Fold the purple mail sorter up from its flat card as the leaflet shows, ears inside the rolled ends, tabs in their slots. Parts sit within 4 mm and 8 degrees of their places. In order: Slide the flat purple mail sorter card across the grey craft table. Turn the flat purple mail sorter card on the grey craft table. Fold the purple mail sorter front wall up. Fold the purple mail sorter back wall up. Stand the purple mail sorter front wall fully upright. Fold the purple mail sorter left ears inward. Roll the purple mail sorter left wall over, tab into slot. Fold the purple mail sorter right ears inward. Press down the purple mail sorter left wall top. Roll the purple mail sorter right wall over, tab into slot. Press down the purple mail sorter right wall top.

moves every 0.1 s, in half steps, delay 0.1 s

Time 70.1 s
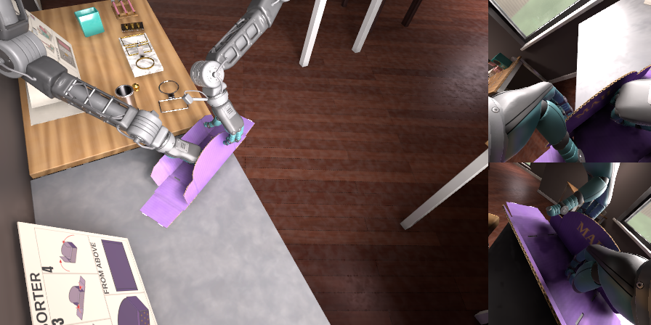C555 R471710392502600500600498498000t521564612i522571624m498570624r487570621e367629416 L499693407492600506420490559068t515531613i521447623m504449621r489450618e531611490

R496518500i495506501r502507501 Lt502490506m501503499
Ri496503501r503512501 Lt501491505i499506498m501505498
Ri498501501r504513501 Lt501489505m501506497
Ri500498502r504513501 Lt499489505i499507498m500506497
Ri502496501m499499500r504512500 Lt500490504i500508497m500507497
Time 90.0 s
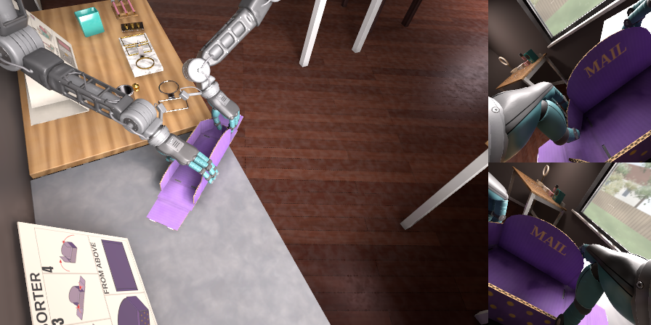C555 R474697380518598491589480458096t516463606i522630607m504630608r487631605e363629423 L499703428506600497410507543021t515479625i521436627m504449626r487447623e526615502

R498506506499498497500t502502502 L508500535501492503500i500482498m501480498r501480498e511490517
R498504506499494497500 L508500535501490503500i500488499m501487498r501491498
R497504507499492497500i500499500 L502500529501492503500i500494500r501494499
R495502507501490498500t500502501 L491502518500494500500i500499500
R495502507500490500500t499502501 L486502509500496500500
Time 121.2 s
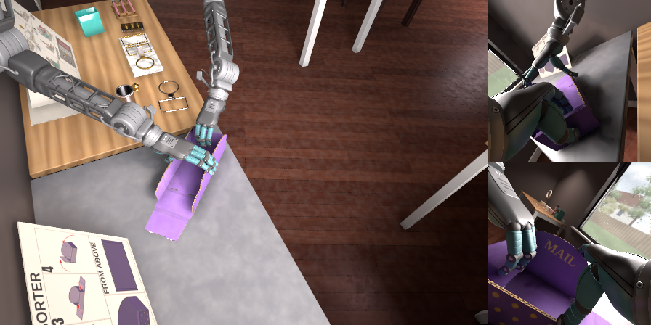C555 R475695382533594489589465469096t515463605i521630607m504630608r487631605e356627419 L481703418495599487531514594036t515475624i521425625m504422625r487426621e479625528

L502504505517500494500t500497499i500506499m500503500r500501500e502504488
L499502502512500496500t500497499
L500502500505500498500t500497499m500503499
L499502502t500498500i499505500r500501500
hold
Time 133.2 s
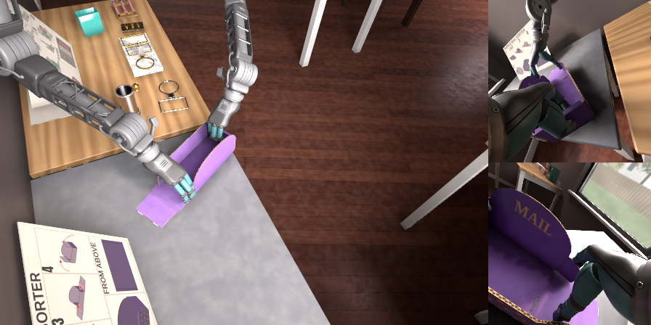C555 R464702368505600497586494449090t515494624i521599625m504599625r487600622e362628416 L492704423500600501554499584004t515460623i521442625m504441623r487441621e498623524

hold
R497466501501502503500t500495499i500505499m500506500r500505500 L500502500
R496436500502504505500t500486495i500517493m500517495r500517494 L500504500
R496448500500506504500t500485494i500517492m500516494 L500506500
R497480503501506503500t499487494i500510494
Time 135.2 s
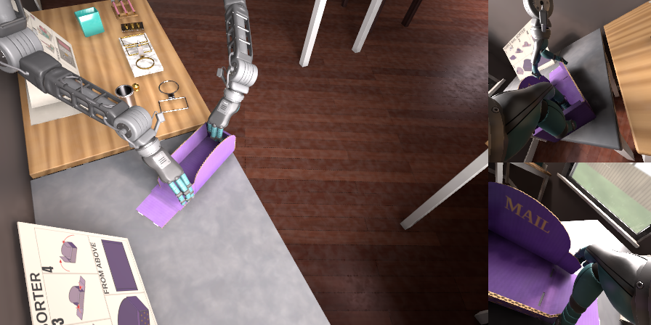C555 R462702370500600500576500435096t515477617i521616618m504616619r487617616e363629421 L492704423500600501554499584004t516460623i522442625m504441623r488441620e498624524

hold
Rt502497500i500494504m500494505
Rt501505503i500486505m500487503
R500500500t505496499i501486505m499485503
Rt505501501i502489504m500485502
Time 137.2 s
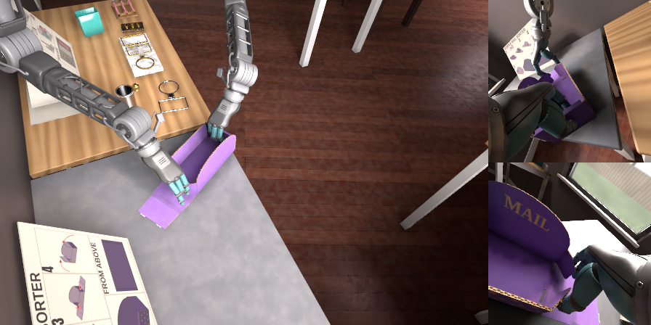C555 R462702370500600500576500435057t515513625i522593626m504576626r487611619e363629421 L492704423500600501554499584004t516460623i522442625m504441623r488442620e498624524

Rt498512500i500485500m500502500r500485503
Rt502507500i500485500m500499500r500485502
Rt507503500i501485499m500497500r501485501
Rt510501500i501490498r501486500
Rt512500500i501498499r501490499
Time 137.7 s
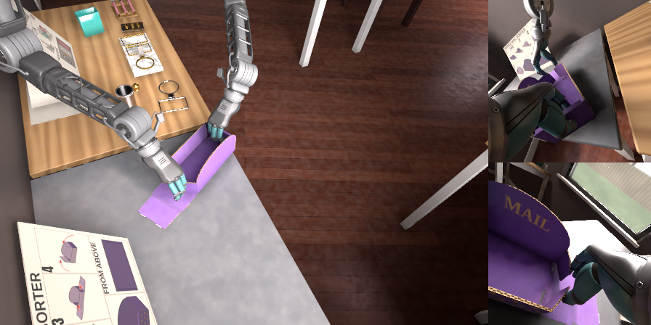C555 R462702370500600500576500435034t515525625i521571626m504577626r487584623e363629421 L492704423500600501554499584004t516460623i522442625m504441623r488442620e498624524

hold
hold
hold
hold
R508500512501492498500
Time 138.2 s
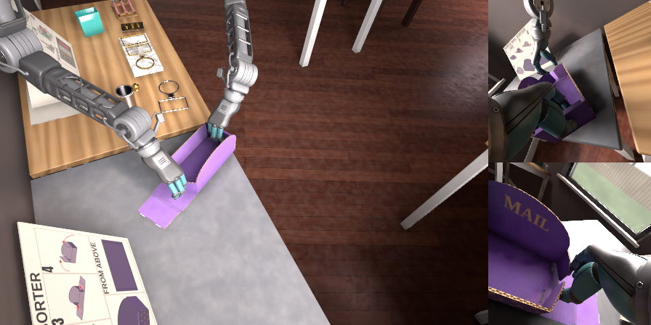C555 R462702370500600500576500435034t522525625i522572625m504576626r488579622e363629421 L492704423500600501554499584004t516460623i522442625m504441623r488442620e498624524

R517500522499484497500
R524500531497482497500
R526500538499484497500
R526500538499488497500
R525500535499490497500 L497506501
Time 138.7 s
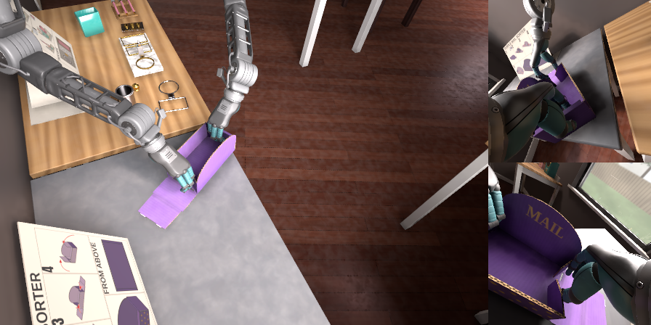C555 R466702376502600499584498446034t522525625i521572625m504576626r488579622e363629419 L492704423500600501554499584004t516460623i522442625m504441623r489442619e498624524

R521502534499492497500
R517502528499494497500
R510502519499496497500t493500500i499506500
Rt489501499
Rt487502499m501502500
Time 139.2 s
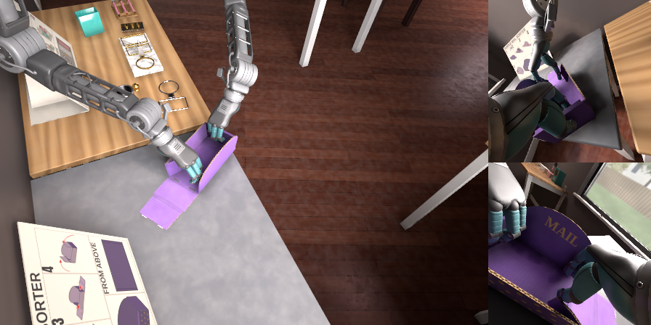C555 R471702382505600497587495450035t519525625i521575626m503576626r488579622e365629421 L492704423500600501554499584004t516460623i522442625m504441623r489442619e498624524

Rt489501499i500501500
Rt495500500m501503500
Rt503499501
R498500499
hold
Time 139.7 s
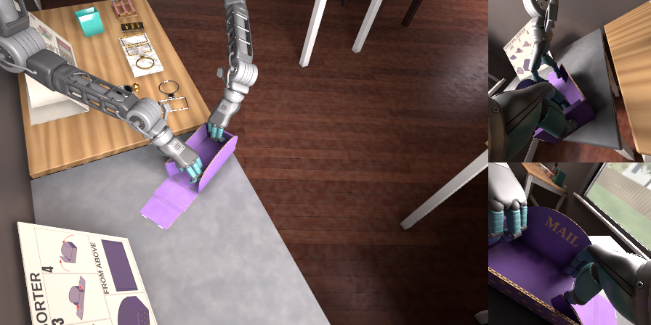C555 R471702382504600498587495450035t509527625i521578625m504577626r488579622e365629422 L492704423500600501554499584004t516460623i522442625m504441623r489442619e498624524

hold
hold
Rt506482500i500506500m500510500r500506500
Rt510475499m500511500
Rt512473498m500511500
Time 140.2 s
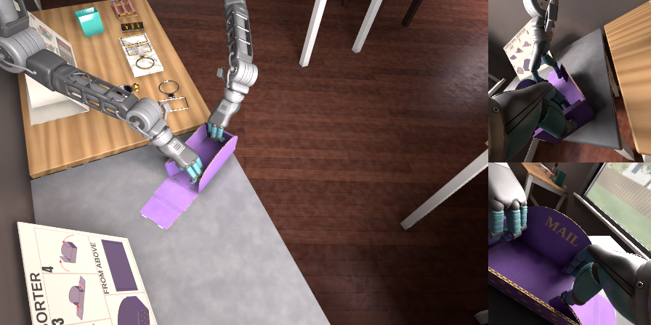C555 R471702382505600498587495450047t515519625i521581626m504582626r488582622e365629421 L492704423500600501554499584004t516460623i522442625m504441623r489442619e498624524

Rt508481497m501510499 Lt504473486i498513495r500504498
Rt500487498m501507499
Rt493489497m500507499
Rt491488498m499507500
hold
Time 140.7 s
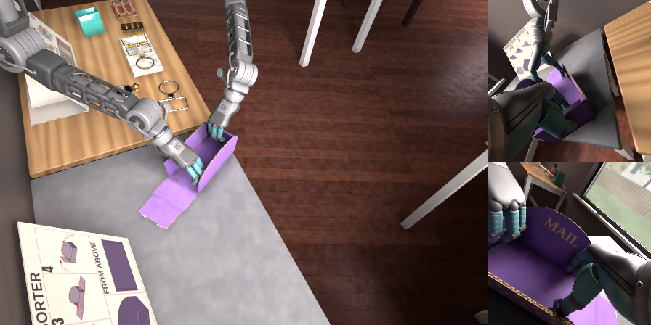C555 R471702382505600497586494450061t518508624i521584625m504584625r488585622e365629422 L492704423500600501554499584004t516460623i521442625m504441623r488442619e498624524

hold
hold
hold
R497474497500496500500
R497444490500494500500
R491420479
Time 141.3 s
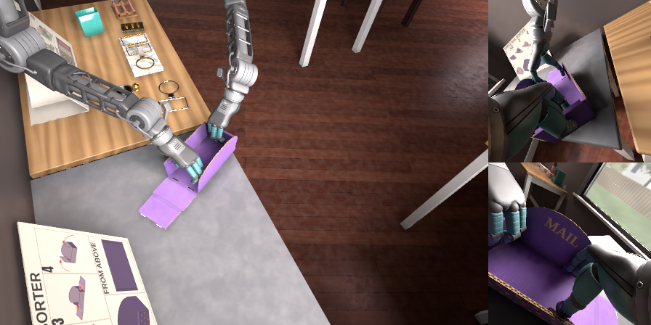C555 R471700382505600498587495450063t515506624i521584625m504584625r488585622e364629421 L492704423500600501554499584004t516460623i521441625m504441623r488441619e498624524

R486412471t498491498m500499500
R490442481t497496499m500494500
R496478494
hold
R500500500 Lt503474487
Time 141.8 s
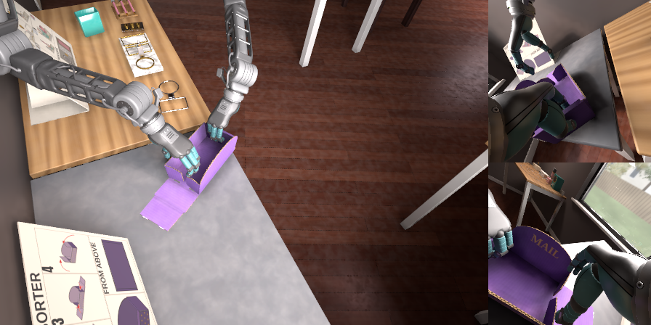C555 R469684378505600498587495452074t511494622i521584625m504584625r488585622e359628417 L492704423500600501554500584003t516460622i520441625m504441623r488442619e498624524

hold
hold
hold
R502500501
hold
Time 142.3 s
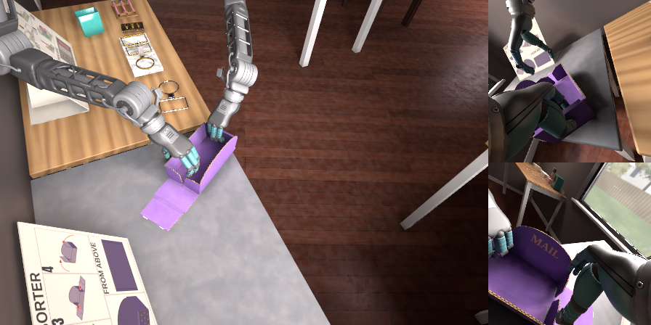C555 R469684378505600498587495452074t510494622i521584625m504584625r488585622e359628417 L492704423500600501554499584004t516460622i520441625m504441623r488442619e497624524

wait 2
Lt501486495i500507498m500503499r500502499
Lt500499500i500501500m500501500r500501500
Lt500502500i500498500m500498500r500498500
Lt500504500i500496500m500496500r500496500
R500500500 Lt500513501i500489500m500490501r500491501
Lt499521501i500483500m500483502r500484502
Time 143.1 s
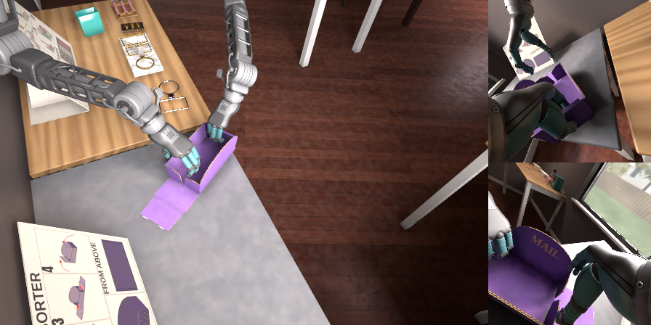C555 R469684378505600498587495452074t510494622i521584625m504584625r488585622e359628417 L492705423500600501554499584011t516463623i521437625m504438623r488439619e497624524

Lt499517501i500488500m500488502
hold
hold
hold
hold
hold
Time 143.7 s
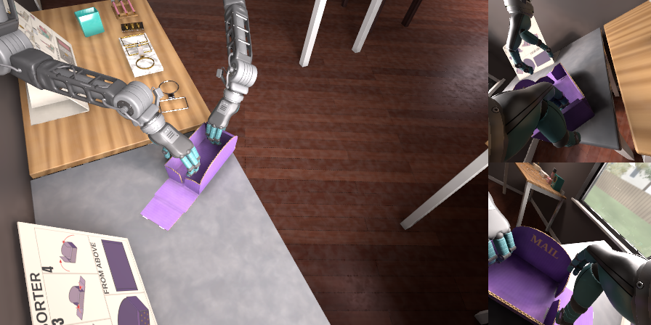C555 R469684378505600498587495452074t510494622i521584625m504584625r488585622e359628417 L492705423500600501554499584044t515483624i521424625m504424625r488424621e497624524

L501496498499498502500
L501488496497494503500
L502480494492492503500
L503472493490494505500
L507460492486496508500
L513440490481498510500
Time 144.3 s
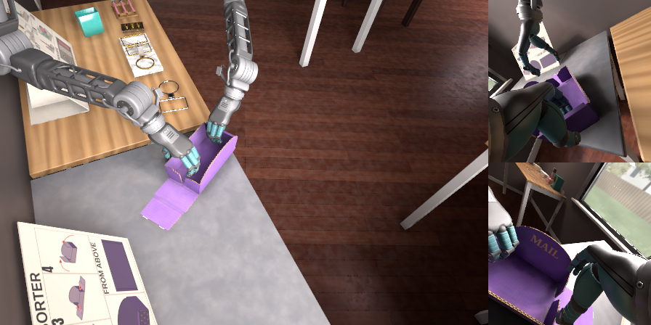C555 R469684378505600498587495452074t510494622i521584625m504584625r488585622e359628417 L492701422498600496550505586044t515483624i521424625m504424625r488424621e497623526

L512446492483500511500
L506472496492500505500
hold
hold
hold
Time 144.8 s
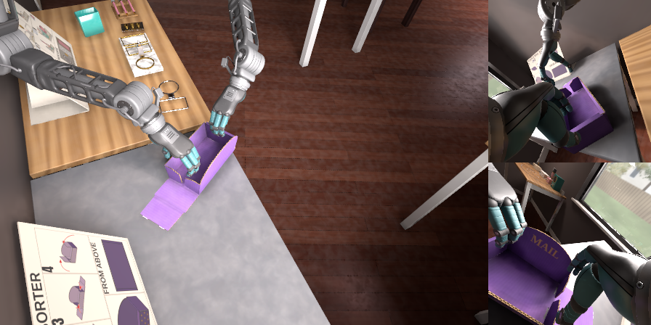C555 R469684378505600498587495452074t510494622i521584625m504584625r488585622e359628417 L494691419492599485549517586044t515483624i521424625m504424625r488424621e499621530

hold
hold
Lt516492501i501489500m500495501r499499500
Lt540474494i502467495m500479503r499487502
Lt551452478i505446482m500447494r497463497
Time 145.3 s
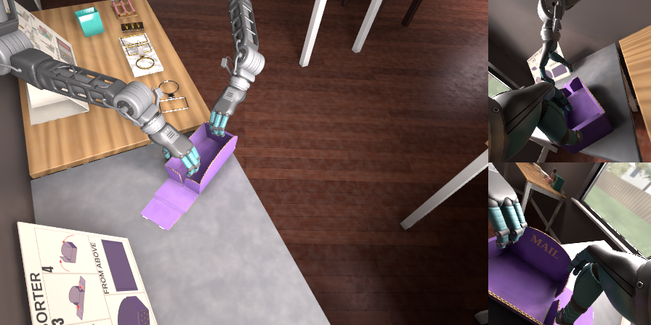C555 R469684378505600498587495452074t510494622i521584625m504584625r488585622e359628417 L494691419492599485549517586045t525479625i521417625m504421626r488423621e499621530

Lt536438461i505452477m501441485r496445485
Lt501437455i503471481m501455480r496450477
Li501489490r498475485
Lt488481485i501493492m500490491r499490491
Lt493493495m500493493r500494494
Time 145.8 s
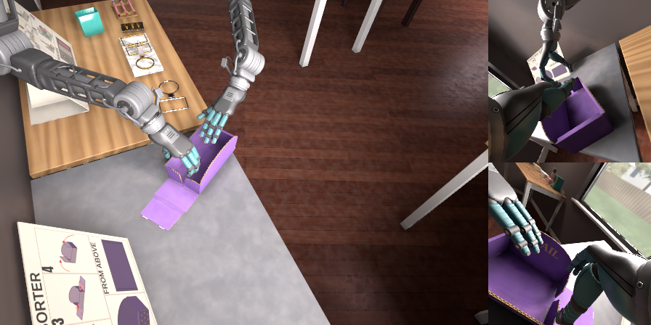C555 R469684378505600498587495452074t510494622i521584625m504584625r488585622e359628417 L494691419492599485549517586026t559398575i526360600m504353608r483360603e499621530

L498504499497500501500m500494495
L493526497486500508500t497499501i500499499m500496496r500497497
L487550495475500514500t500501502
L488562493470500516500
L488564491470500516500
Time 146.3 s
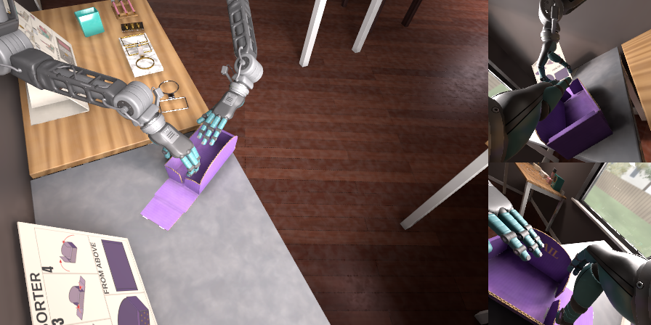C555 R469684378505600498587495452074t510494622i521584625m504584625r488585622e359628417 L492698418485595473547531583029t556396574i527357596m504347602r483355598e498621529

L491560490478500513500t501500500
L493554491486500508500
L498542493493500502500
L499532497t499500500
L500526500500500500500t498499500
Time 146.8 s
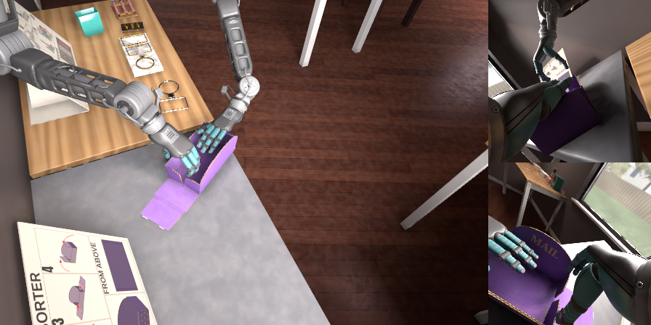C555 R469684378505600498587495452074t510494622i521584625m504584625r488585622e359628417 L490711415477588459544547577030t558397574i527357597m504347602r483355598e490627519

L499532504
L500532506t497499501
Lt499500501
L497530507t500501501
Lt500501501
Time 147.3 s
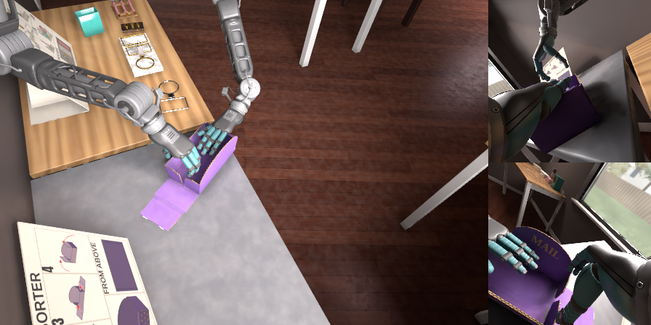C555 R470684378505600498587495452074t510494622i521584625m504584625r488585622e359628417 L490712415476588460543547577029t556396573i527357597m504347602r483355598e490627517

Lt499501501
Ri500501500 Lt499501501
Rt516509503i501510499m500505501r500501500 Lt498500501
Rt547534498i502531493m500518502r499511500 Lt502501501
Rt561562482i504544484m500544495r497531496
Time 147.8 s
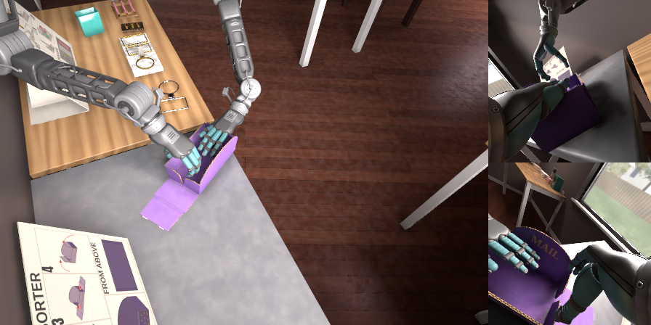C555 R470684378505600498587495452075t520499624i522590625m504587626r488586622e359628417 L490712414476589461542546578028t553395574i527357597m504347602r483355598e491627517

Rt542580461i504542478m500559479r496549484 Lt502501501
Rt498579453i503524484m500541481r496541481
Rt484549469i502511490r498521486 Lt499500502
Rt483524483i501506493m500508492r499510491
Rt493505498i501501499m500497502r499504496 Lt500501502
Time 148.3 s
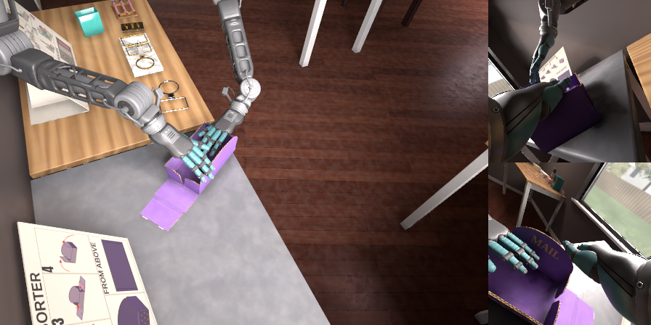C555 R470684378505600498587495452028t562599577i526638602m504647608r483638604e359628417 L490712415475589461543546578029t555396574i527357597m504347602r483355598e491627517

Rt495494509i502493507m500451520r501476514 Lt500501502
Rt490485516i502478517m501402501r505421513 Lt499500501
Rt481480516i502474518m501405458r507400474 Lt500501501
Rt480484509m501445442r505430444
Rt487491503i500489505r502476447
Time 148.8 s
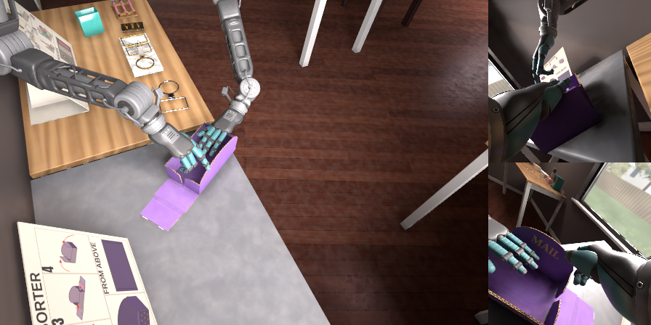C555 R470684378505600498587495452000t543586592i529617618m505544591r489546598e359628417 L490712415476589460543546578029t554396575i527357597m504347602r483355598e491627518

Rt493497500i500495502 Lt501501500
Rt499497501m500500493
Rt500498501i500498501m500501495 Lt499500500
R496502499497500501500t500498501 Lt500500501
R496500488494500500500t500499500i500498501 Lt501500501
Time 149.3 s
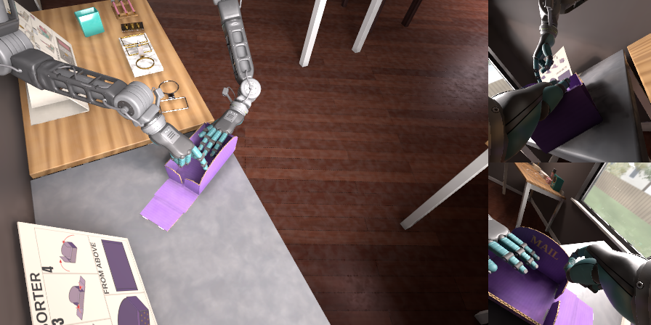C555 R470684377505600497587494452000t533579594i529611621m506540564r490538559e359628417 L490712414476589461542546578029t553396574i527357597m504347602r483355598e491627517

R499498474487500495500t499499500 Lt501500500
R500496457479500492500 Lt502501501
R498494444473500492500i500501500e499500508 Lt502502501
R496488434465498491500e499502513
R493484429459494490500e498502512
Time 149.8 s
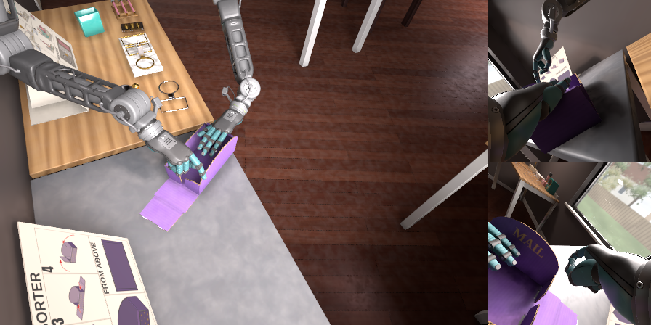C555 R470683366510597480587481454000t532578594i529610622m506540564r490538559e359628417 L490712415476589461543546578029t555396574i527357597m504347602r483355598e491627517

R487482424452492492500e496502511 Lt501501501
R484478425447490492500e497502514 Lt503501501
R482476431444484495500e498502516 Lt504501500
R480476441442480499500e497502518 Lt502501500
R478482453441474503500
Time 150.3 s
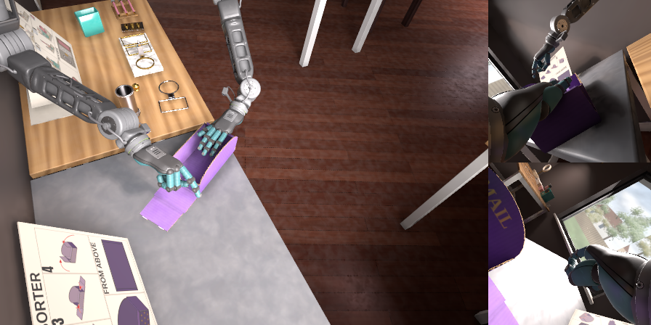C555 R467675343522573436589459483000t532578594i529610622m506540564r490538559e358628421 L490712415476589461543546578029t557396573i527357597m504347602r483355598e491627517

R476490469444470506500
R470504484452468507500 Lt501501501
R462522498467466507500e490500515 Lt500500501
R451540511486466503500e489498513
R437562523511468500500e484496509 Lt500501501
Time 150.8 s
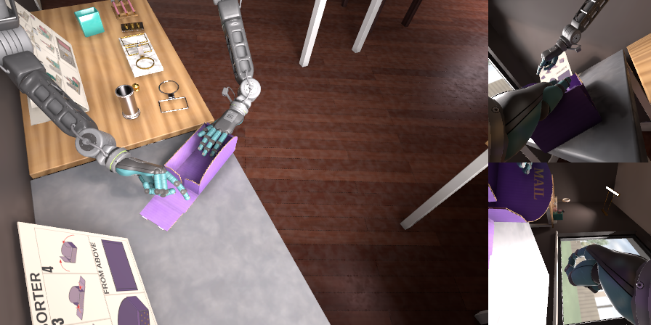C555 R461676339539549422590464522000t532578594i529610622m506540564r490538559e356628424 L490712415476589461543546578029t556396573i527357597m504347602r483355598e491627517

R425568527533474498500e480496503 Lt501501501
R421566527550480498500e477494498 Lt501501501
R423558528556488498500e478494496
R427548527554494499500e481494495
R432540527551498501500e482494497
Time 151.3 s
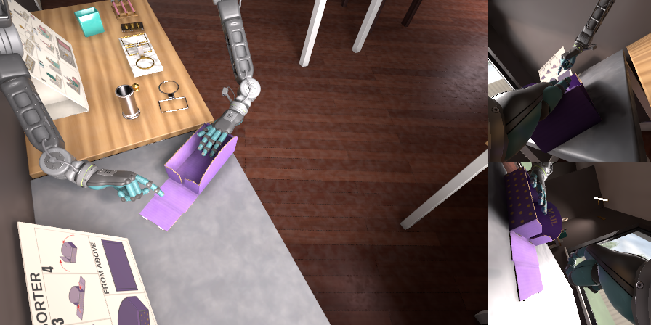C555 R442693347553571453585452523000t532578594i529610622m506540564r490538559e351627425 L490712415476589461543546578029t556396573i527357597m504347602r483355598e491627517

R435534524551500502500e484494496
R442528522546502503500e487496495
R449520521540502503500e489496496
R455516517533502504500e491496496
R464512514526502504500e491498496
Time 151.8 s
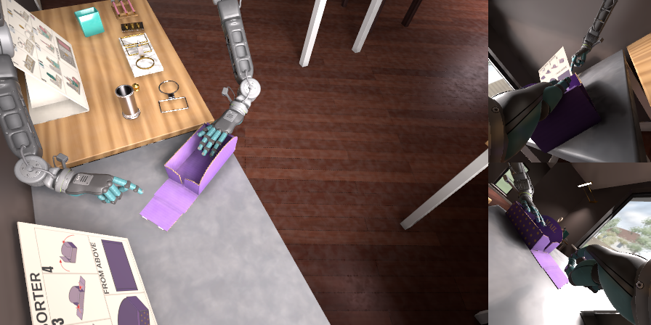C555 R425702355551585488586449500000t532578594i529610622m506540564r490538559e346625424 L490712415476589461543546578029t556396573i527357597m504347602r483355598e491627517

R472510511518502503500e493498497
R482506508513500501500e496500499
R492502505506500500500
hold
hold
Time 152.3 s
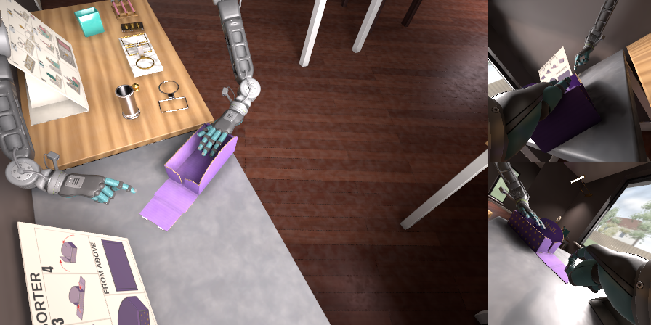C555 R422703357550587497586450494000t532578594i529610622m506540564r490538559e345625424 L490712415476589461543546578029t556396573i527357597m504347602r483355598e491627517

hold
R497502501
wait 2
L495528509495504496500
R499520504 L495528509489504500500
R501548503 L496526509483502506500
R501566503 L497524514477500508500
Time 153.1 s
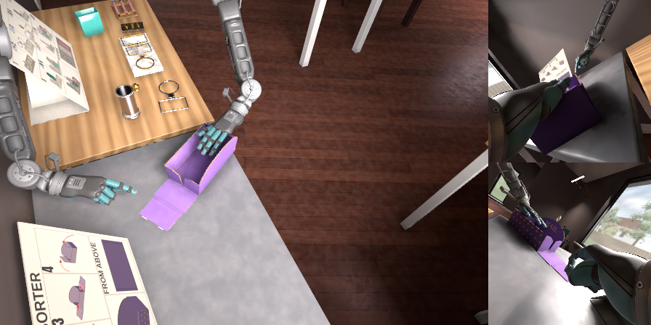C555 R422706357550587497586450494000t532578594i529610622m506540564r490538559e346625423 L490712414474587458543549576029t556396573i527357597m504347602r483355598e491627516

R503570503 L499524514476500508500e489506468
R513548501499500502500 L497526514481500505500e498504471
R528520494 Lt501500500
R537504489
R537500487 L495528509
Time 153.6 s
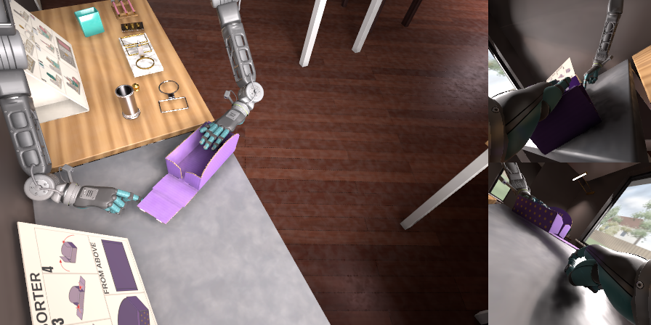C555 R427718356550586497586450494000t532578594i529610622m506540564r490538559e358627416 L490711415469580448539560570029t556395573i527357597m504347602r483355598e490628514

R531484486499492502500 Lt501501501
R520462488499480502500
R513450488501472503500
R513448488500470504500i500501499
R518454492500468506500 L493528506497502497500
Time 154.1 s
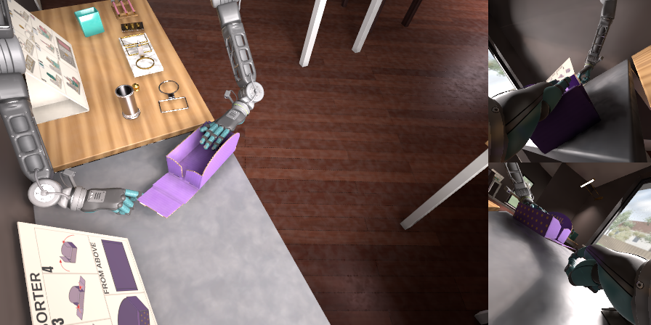C555 R434709353548588505587452510000t532578594i529610622m506540564r490538559e359625408 L490711415468580448539560570029t556395573i527357597m504347602r483355598e490628514

R523460496498466510500 L492528503500502494500t500501501
R528462500498464510500 L491528501503500493500
R530462501496464509500e522488459 L490530503505500493500
R532468506496464511500e529488464 L488530504505500491500t501501501
R536472512495464513500i499500500 L488530504506500490500t500501501
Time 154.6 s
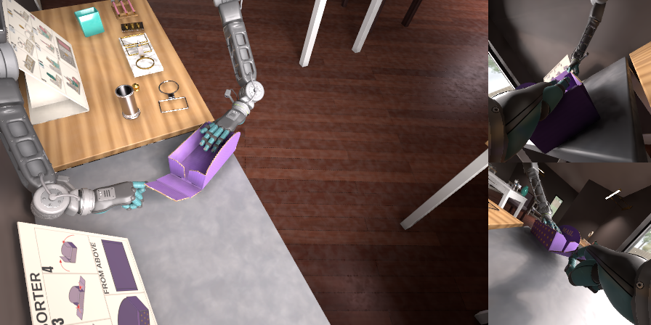C555 R442699353536592516583461540000t532578594i529610621m506540564r490538559e362622396 L491711415471584454541554573028t555395573i527357597m504347602r483355598e492627516

R537474516495466513500 L488530504508500490500
R537476516494466510500 L488532504508500490500t502501502
R525484512495476507500 L489530506506500490500
R509494505499490504500i501502499
L492530510498500493500
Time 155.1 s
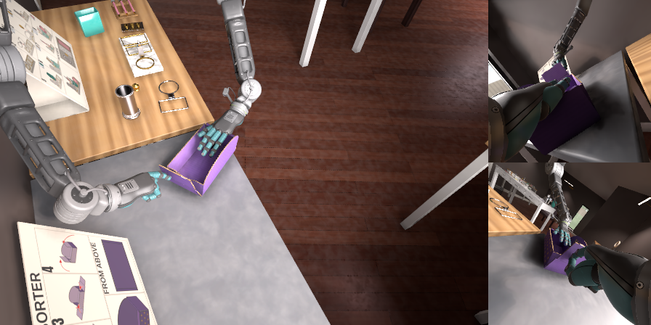C555 R449694355524595519574469560000t532578594i528609622m506540564r490538559e369619390 L490712414475589462544546578029t555395574i527357597m504347602r483355598e494626517

Ri501502499
hold
hold
Lt502502501
hold
R496502505
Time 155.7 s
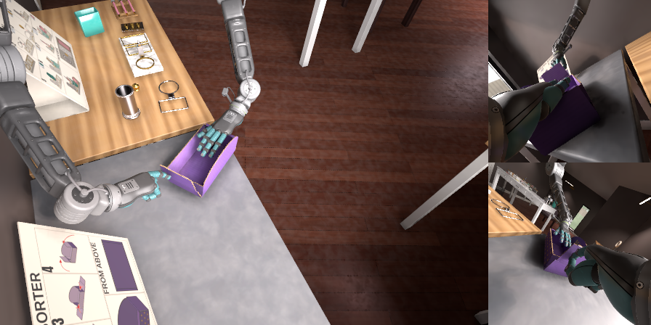C555 R449694356524595519574469560000t532578594i529609621m506540564r490538559e369619390 L490712414476589462544545578029t554395574i527357597m504347602r483355598e495626517

R493502506 L492528514
R493502506 Lt504502501
Ri501501500
Lt504502501
hold
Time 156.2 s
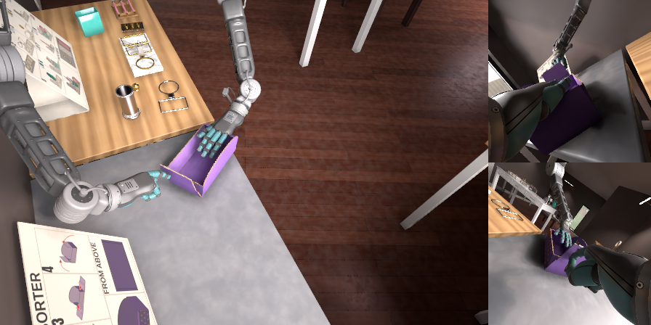C555 R449694356524595519574469560000t532578594i529610621m506540564r490538559e369619390 L490712414476590462544545578029t556396574i527357597m504347602r483355598e495626517

Rt500499503i500500501m500500501 Lt503501500
Rt499485515i498499501m500498511r500498504 Lt501501500
Rt494456530i496498502m499510541r500499528
Rt489429528i494496502m499541557r499520555 Lt501501500
Rt487432514i495497501m498565545r498556556 Lt504502501
Rt488452499m499555519r498568532 Lt505502501
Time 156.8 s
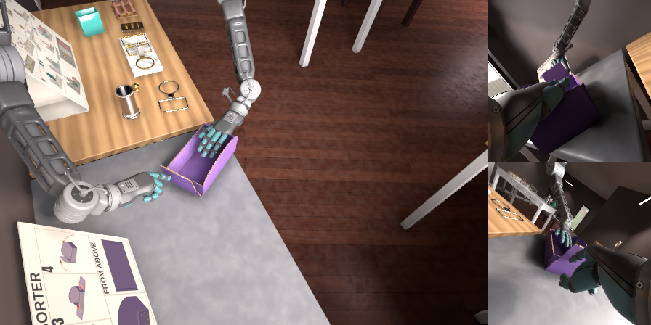C555 R449694356524595519574469560026t528538624i525607624m505550606r490536590e369619390 L490712414476590462544545578029t554395573i527357597m504347602r483355598e495626517

Rt492475495i498501500 Lt505502501
Rt496489497i499502500m500510500r500520498
Ri499502499m500504500r500507498 Lt500501501
Rr500504499
R498500506500498500500t500505501i500496501m500494500r500495500
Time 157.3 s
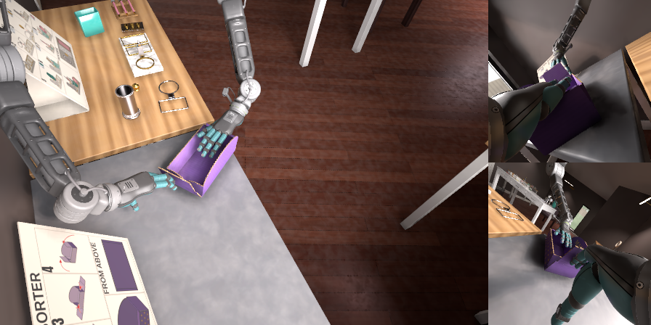C555 R449694356524595519574469560096t515488623i521604625m504606626r488605622e369619390 L490712414476589462544545578029t555396573i527357597m504347602r483355598e495626517

R507496516503496499500t500511501i500489500m500488499r500488500
R518490526503494497500t500515501m500489500r500488500
R522488532504492495500t500513500i501493499m500488500r500489500 Lt504502501
R522488532504492495500t500512500i501491499m500488500r500488500
R523488530507492494500t500504500i500497500m500498500r500493500 Lt503501500
